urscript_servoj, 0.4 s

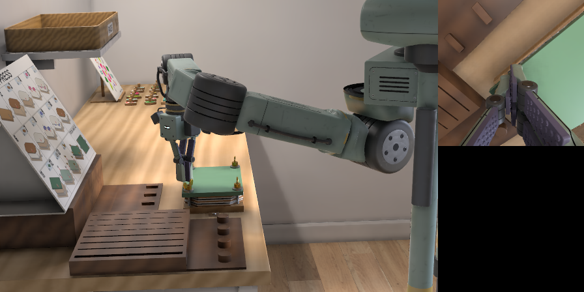R joints -56 108 84 110 71 89 -41, 681 -14 79, 0 0 -100, -25 -97 0, 0. Torso joints 590. Base. Camera -134 1379 587, 44 -86 -27, -89 -45 -3
servoj([-0.9771, 1.8901, 1.4670, 1.9233, 1.2398, 1.5509, -0.7114])
rq_move(255)
set_torso([0.590])
set_base([0.000, 0.000, 0.0000])

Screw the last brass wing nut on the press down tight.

servoj([-1.1048, 1.9123, 1.4213, 2.0955, 1.2065, 1.5200, -0.9410])
set_base([0.000, 0.000, 0.0001])
